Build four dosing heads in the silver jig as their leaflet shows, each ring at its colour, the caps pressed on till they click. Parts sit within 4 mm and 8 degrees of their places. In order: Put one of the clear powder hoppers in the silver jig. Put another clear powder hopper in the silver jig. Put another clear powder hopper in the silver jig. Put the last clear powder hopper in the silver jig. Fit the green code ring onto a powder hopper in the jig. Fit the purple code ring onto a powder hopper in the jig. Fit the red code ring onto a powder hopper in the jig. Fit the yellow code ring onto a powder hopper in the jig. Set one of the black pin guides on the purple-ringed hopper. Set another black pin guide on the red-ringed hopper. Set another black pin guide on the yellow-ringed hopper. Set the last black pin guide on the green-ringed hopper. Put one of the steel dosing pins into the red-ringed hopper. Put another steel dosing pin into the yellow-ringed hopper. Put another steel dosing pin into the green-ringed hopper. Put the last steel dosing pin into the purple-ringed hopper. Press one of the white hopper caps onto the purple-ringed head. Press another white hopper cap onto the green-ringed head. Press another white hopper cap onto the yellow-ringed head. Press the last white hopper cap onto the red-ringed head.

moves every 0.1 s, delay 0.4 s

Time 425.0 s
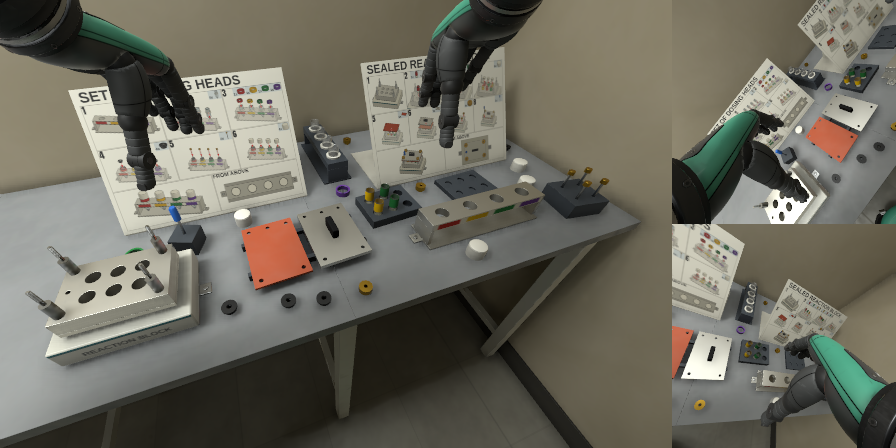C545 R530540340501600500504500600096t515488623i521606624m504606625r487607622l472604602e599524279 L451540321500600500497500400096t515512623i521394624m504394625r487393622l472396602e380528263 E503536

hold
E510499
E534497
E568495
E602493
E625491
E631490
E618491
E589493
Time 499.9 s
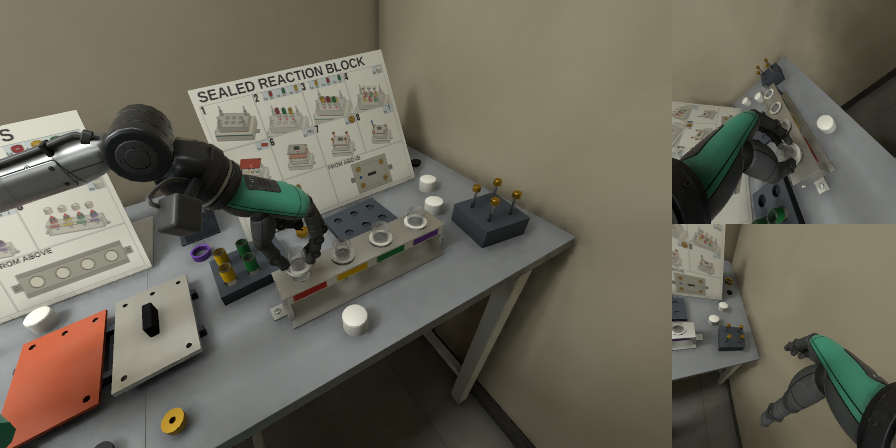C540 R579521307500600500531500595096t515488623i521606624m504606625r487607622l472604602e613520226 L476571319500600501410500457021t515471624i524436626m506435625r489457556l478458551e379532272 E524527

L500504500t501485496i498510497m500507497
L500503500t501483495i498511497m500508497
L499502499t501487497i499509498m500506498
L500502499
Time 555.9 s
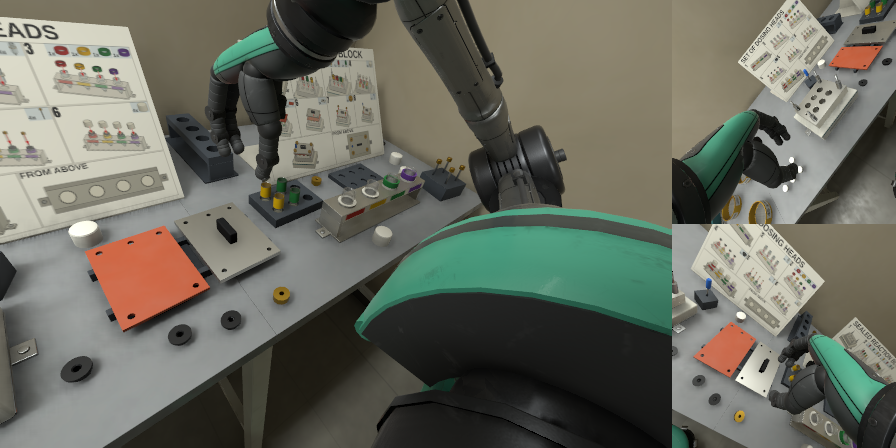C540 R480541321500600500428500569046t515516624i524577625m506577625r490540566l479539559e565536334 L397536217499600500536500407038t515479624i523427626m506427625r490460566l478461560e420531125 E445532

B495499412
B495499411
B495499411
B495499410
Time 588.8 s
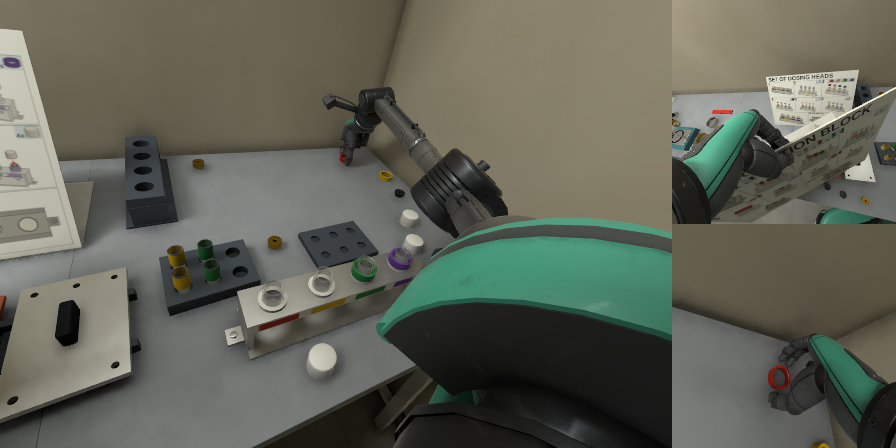C540 R522594442500600501492499600049t515514624i524579625m506578625r490540566l479539559e550549336 L394485251529594520583486445000t515463624i521451625m505451623r487453621l472451609e405500172 E448532

Rt500511500i500489500m500490500
Rt501502499i500498499m500499499
Rt501507498i499498498m500498498r500500498l500500498
R501500500t502512497i499496498m500496498r500500497
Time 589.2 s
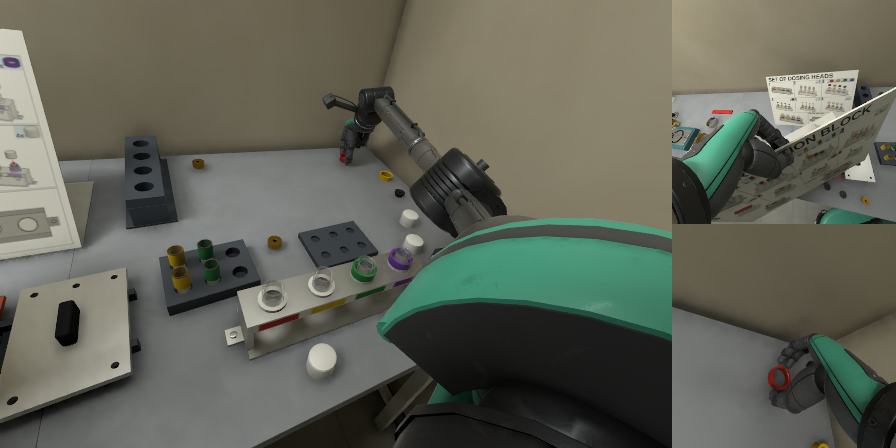C540 R522594442500600500492500600038t515520624i524573626m506573625r490540566l479539559e550549336 L394485251529594520583486445000t515463624i521451625m505451623r487453621l472451609e405500172 E448532

Rt501511498r500500497l501500497
Rt501511498i499494499m500495499r500500497
Rm500494498r500500497l501501498
Ri499493499r500500497l500500498
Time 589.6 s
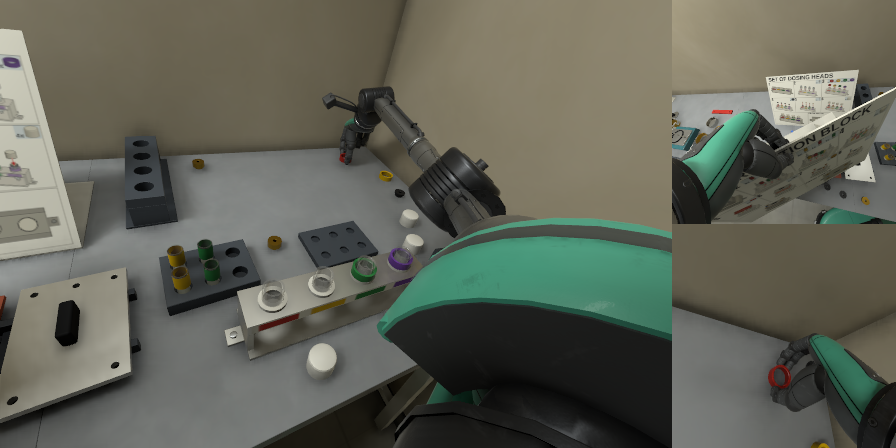C540 R522594441500600500492500600031t515523624i524569625m506569625r490540565l479539558e549549336 L394485251529594520583486445000t515463624i521451625m505451623r487453621l472451609e405500172 E448532

Rt500511498r500500497l500500498
hold
Ri499494499m500495499r500501497l500501498
R500497500
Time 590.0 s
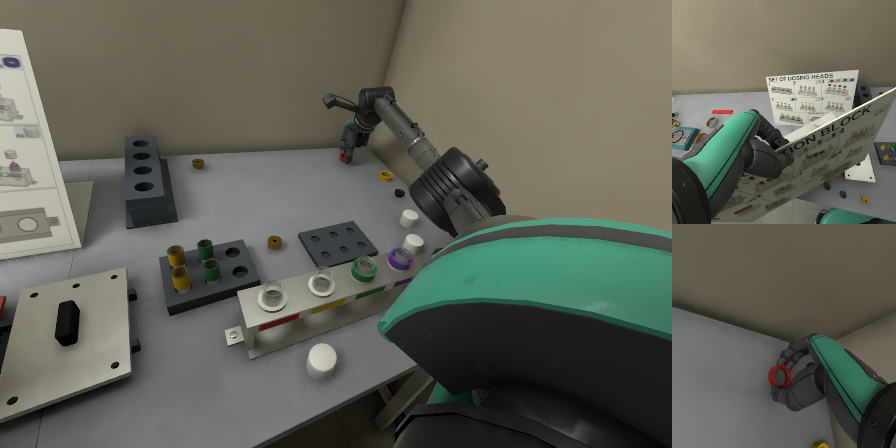C540 R522594442500600500492500600030t515524624i524569625m506569625r490540561l479540555e549549337 L394485251529594520583486445000t515463624i521451625m505451623r487453621l472451609e405500172 E448532

R500492500
R500485499r499501499l500501499
R500478499
R500474497500498500500 Lt504462480
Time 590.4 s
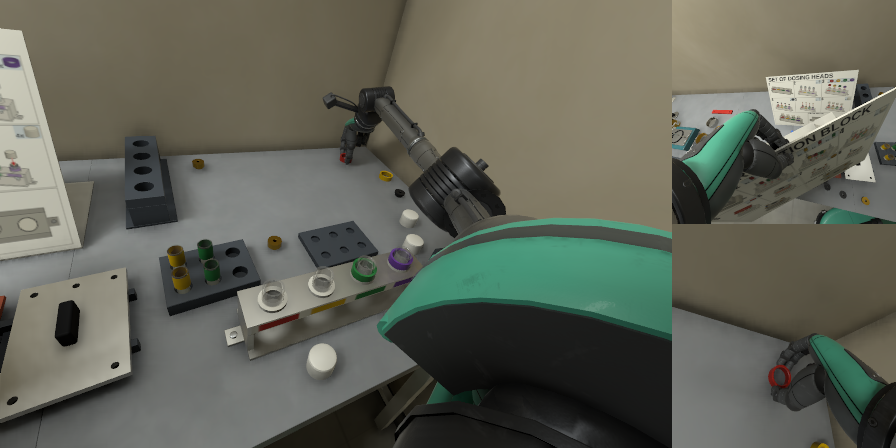C540 R522594442500600500492500600030t515524624i524569625m506569625r490541558l479540553e549549336 L394485251529594520583486445000t515463624i521451625m505451623r487453621l472451609e405500172 E448532

R499472494500494500500r500501499l500501499
R498473487500489500500
R495474477500484500500
R494477467500480500500
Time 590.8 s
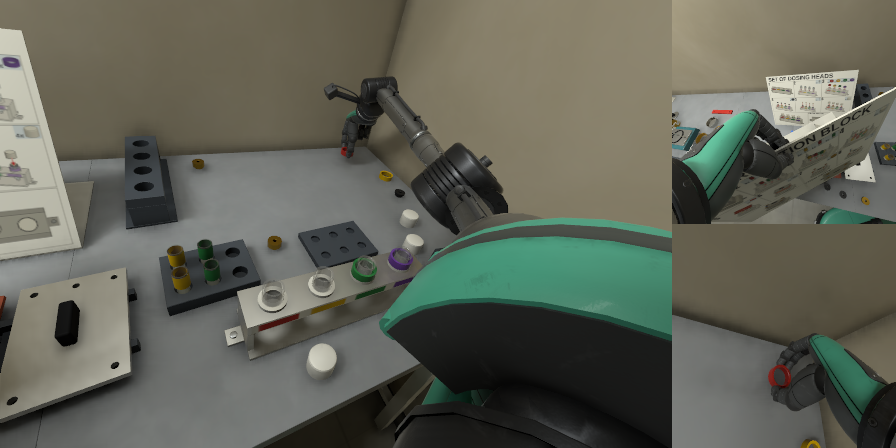C540 R522587441500600500492500600030t515524624i524569625m507569625r490542557l478541552e550547337 L394485251529594520583486445000t515463624i521451625m505451623r487453621l472451609e405500172 E448532

R493481461500479501500
R492486458500479501500
R490490457499479501500
R489492456499479500500
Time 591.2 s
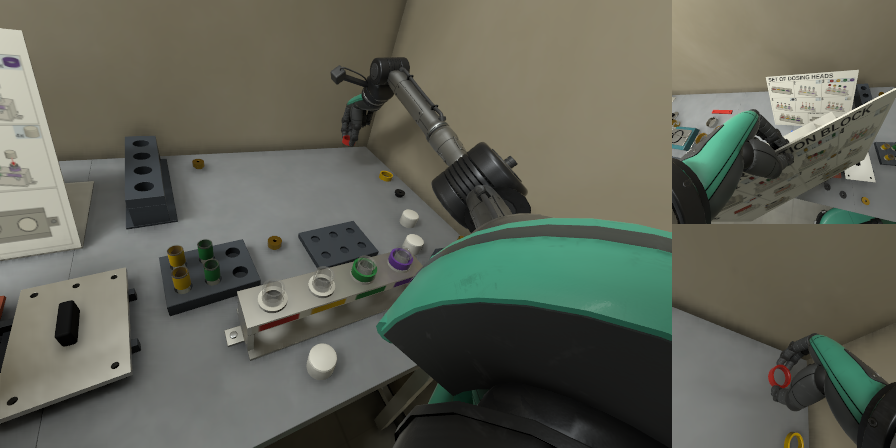C540 R520577435500600500475500597030t515524624i524569625m507569625r490542556l478542551e557545335 L394486251529594520583486445000t515463624i521451625m505452623r487454621l472451609e405500172 E448532

R489494456499479500500
R490496455499479501500e523466480
R491497455499479501500
R491498456499479501500
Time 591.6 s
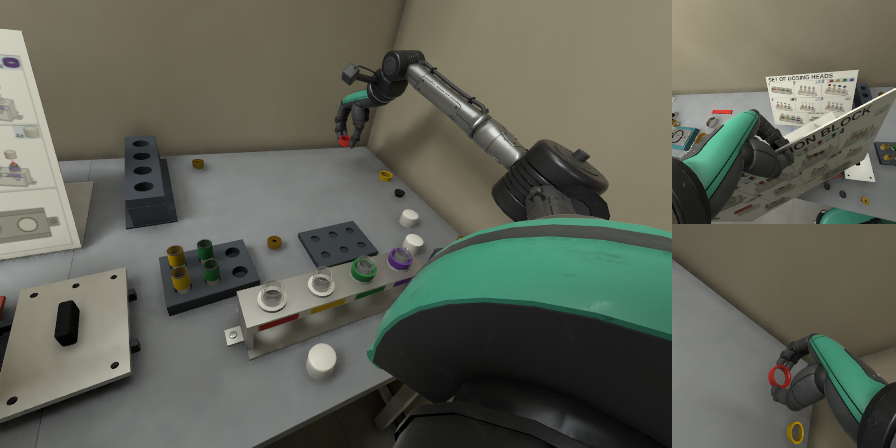C540 R517572418500600501448500586030t514524624i524569625m507569625r490542556l478542551e574538329 L394485251529594520583486445000t515463624i521451625m505452623r487454621l472451609e404500172 E448532

R491499456499479501500
R490498456499479501500
R490498456499479501500
R490498456499479500500
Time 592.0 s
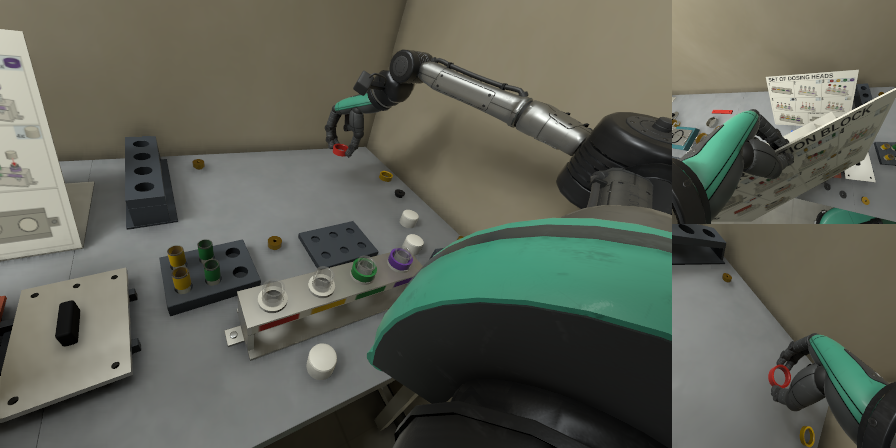C540 R513571400501600501426500567030t514524624i524569625m507569625r490542556l478542551e584524321 L394486251529594520583486445000t515463624i521451625m505452623r487454621l472451609e405500172 E448532

R490499456499479500500
R490498456499479500500
R490498456499479501500
R491498456499479500500
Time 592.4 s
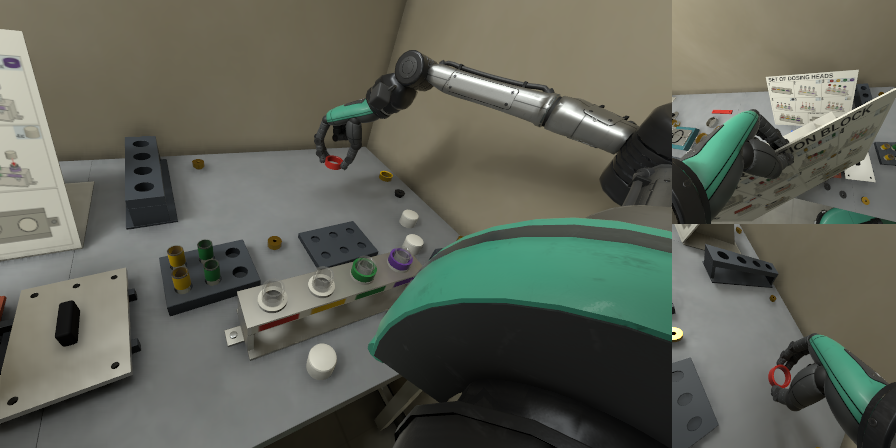C540 R509570383500600501410500543030t514524624i524569625m507569625r490542556l478542551e589518314 L394486251529594520583486445000t515463624i521451625m505452623r487454621l472451609e405500172 E448532

R490499456499479500500
R490499457500479500500
R490498457500480501500
R491498456499480500500
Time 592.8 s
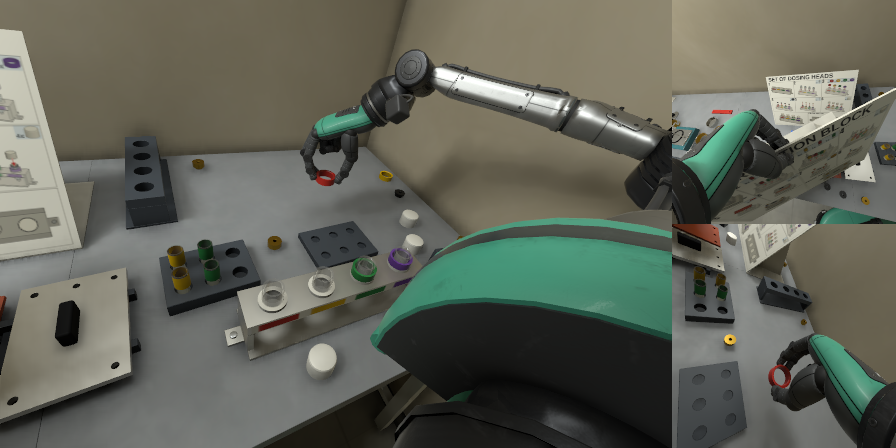C540 R505570365500600500401500516030t514524624i524569625m507569625r490542556l478542551e593517310 L394486251529594520583486445000t515463624i521451625m505452623r487454621l472451609e405500172 E448532

R490498456499479500500
R490498456499479500500
R490499456499479500500
R490499456499479500500
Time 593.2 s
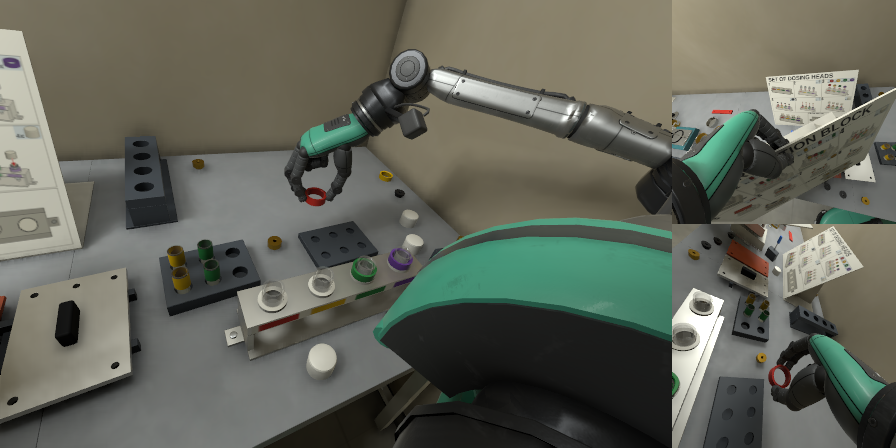C540 R501569348500600501401500488030t514524624i524569625m507569625r490542556l478542551e594517308 L394486251529594520583486445000t515463624i521451625m505452623r487454621l472451609e405500172 E448532

R490499456500479500500
R490500458500480500500
R491501460499480500500 Lt505462479i497531480m500505497
R492501465499480500500
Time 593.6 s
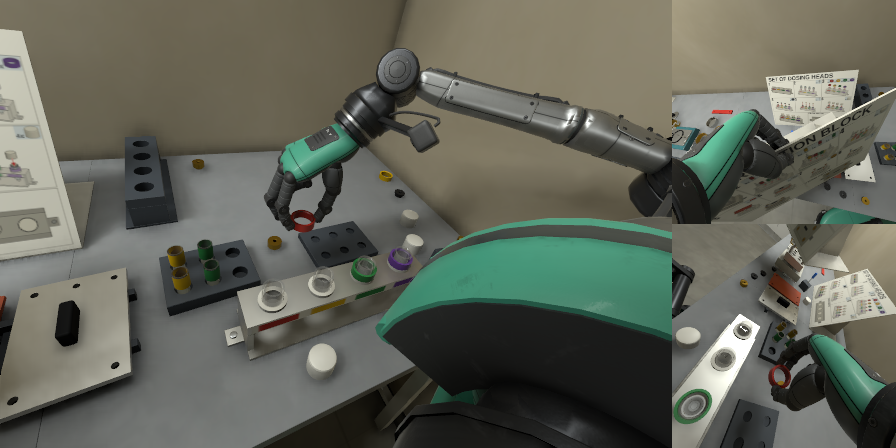C540 R497569330500600500409501459030t514524624i524569625m507569625r490542556l478542551e594519308 L394486251529594520583486445000t515463624i521452625m505452623r487454621l472451609e405500172 E448532

R493501470499479500500
R495503478499482500500
R497504485499486500500
R499503492500491500500
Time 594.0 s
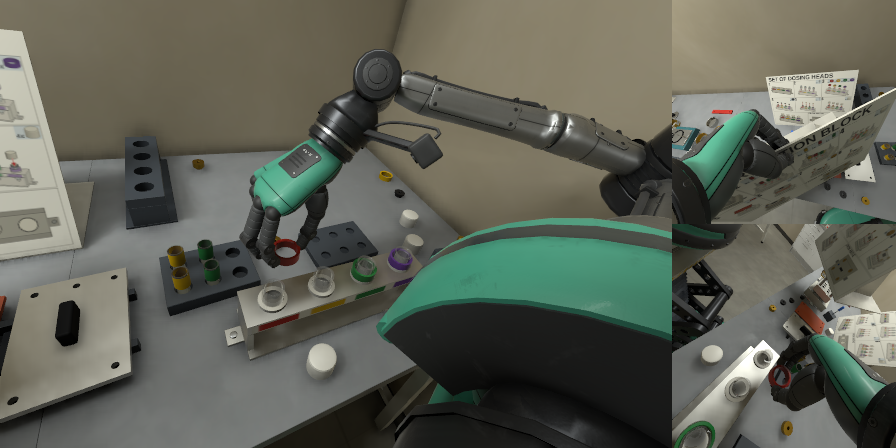C540 R494569313500600500424501435030t514524624i524569625m507569625r490542556l478542551e592522313 L394486251529594520583486445000t515463624i521452625m504452623r487454621l472451609e405500172 E448532

R500501496
R500500499
hold
hold
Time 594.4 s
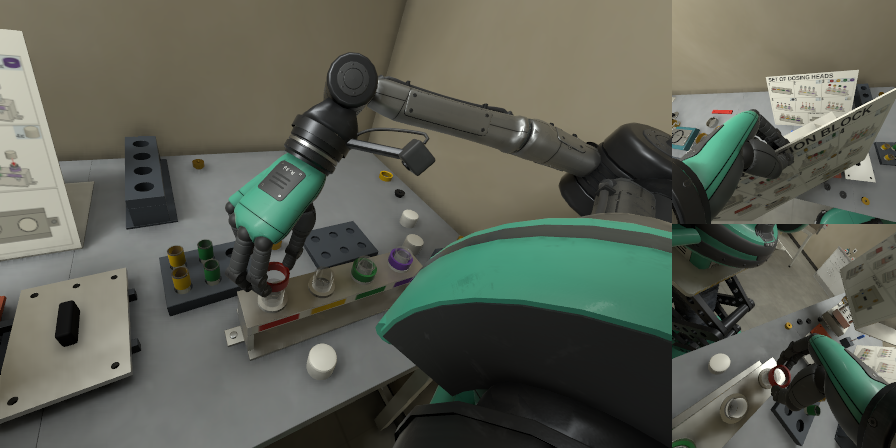C540 R492570305500600500441500420030t514524624i524569625m507569625r490542556l478542551e586527319 L394486251529594520583486445000t515463624i521452625m504452623r487454621l472451609e405500172 E448532

R501500500
R502501499
R502502499
R501503499
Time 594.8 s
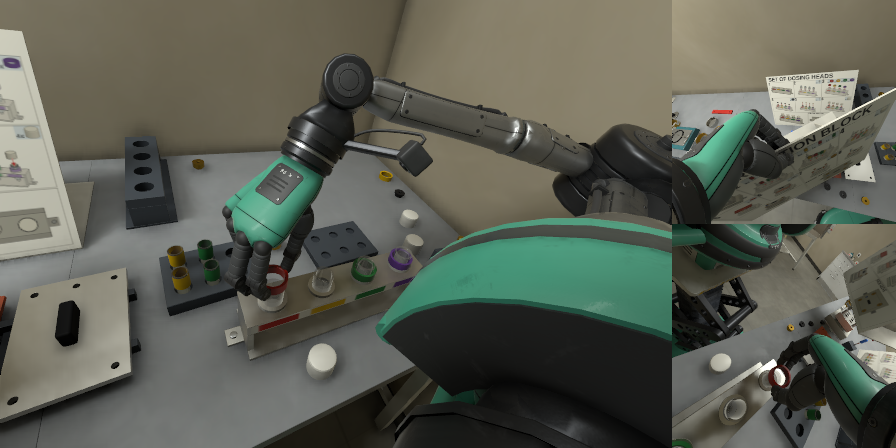C540 R492570304500600500442500418030t514524624i524569625m507569625r490542556l478542551e585527320 L394486251529594520583486445000t515463624i521452625m504452623r487454621l472451609e405500172 E448532

R500504500
R500504500
hold
R501502500
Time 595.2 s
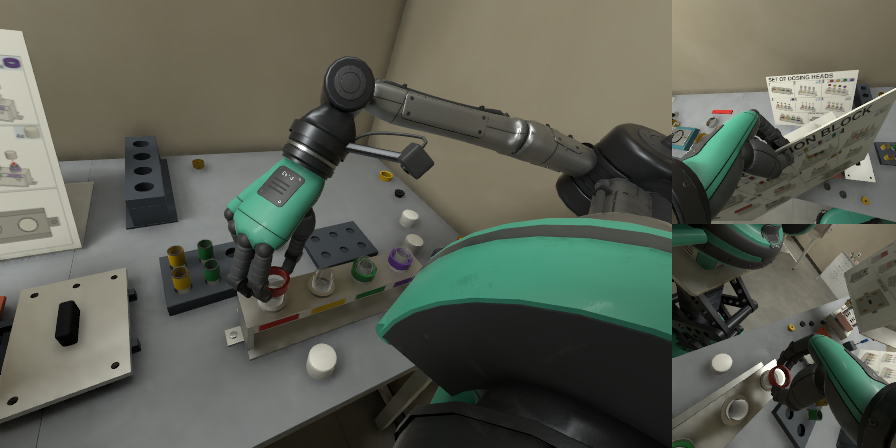C540 R492571304500600500442500418030t514524624i524569625m507569625r490542556l478542551e586527320 L394486251529594520583486445000t515463624i521452625m504452623r487454621l472451609e405500172 E448532

R501503500
R500505499
R500505499
R500506500
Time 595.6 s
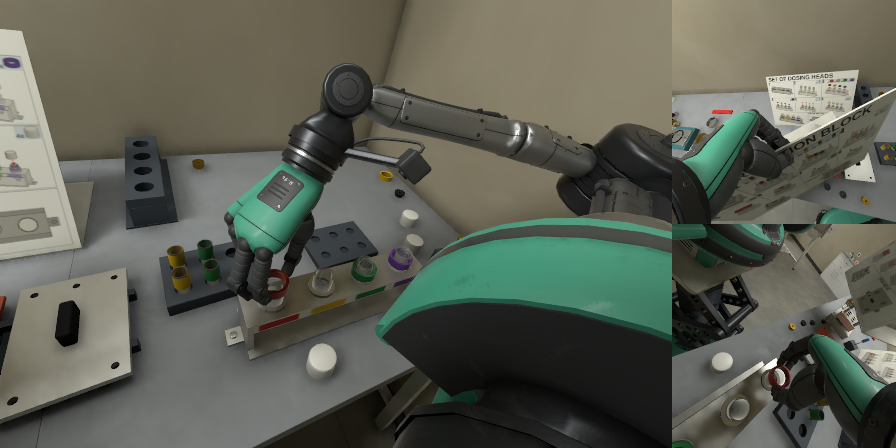C540 R492572304500600500442500418030t514524624i524569625m507569625r490542556l478542551e586527320 L394486251529594520583486445000t515463624i521452625m504452623r487454621l472451609e405500172 E448532

R501506500t502512498r500501500
R500506500
R500505500 Li497532480m500504498
R500505500
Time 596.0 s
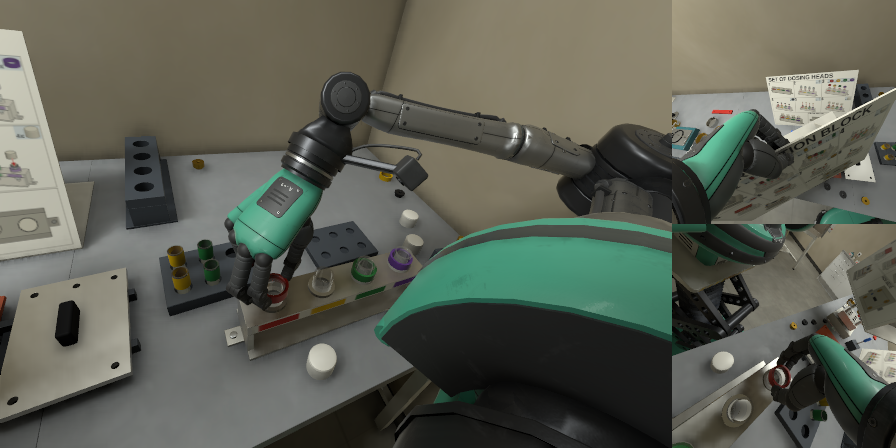C540 R492574304501600500442500418030t514524624i524569625m507569625r490542556l478542551e586527320 L394486251529594520583486445000t515463624i521452625m504452623r487454621l472451609e405500172 E448532

R501504500
R501503499
R500503499
R500503500
